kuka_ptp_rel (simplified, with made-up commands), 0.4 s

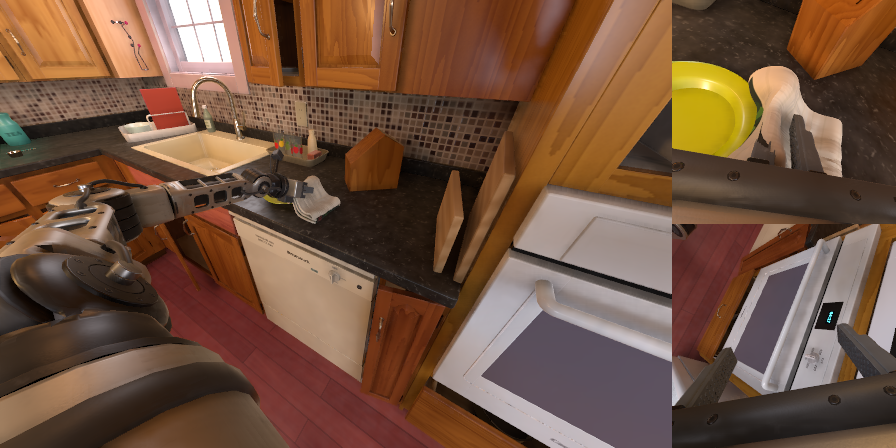R joints 151 87 -111 66 -55 114 -147, 341 -515 1230, 34 62 -71, 42 57 71, 110. L joints 27 78 -37 81 -107 18 14, 565 548 974, 88 6 -47, 11 -99 9, 15. Torso joints 432. Head 39 36. Camera 108 55 1320, 63 51 -59, 63 -78 0

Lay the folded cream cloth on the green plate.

L: PTP_REL {A1 1.44, A2 -2.55, A3 2.90, A4 -10.86, A5 22.47, A6 3.35, A7 -26.64}
L: GRIP(7.7)
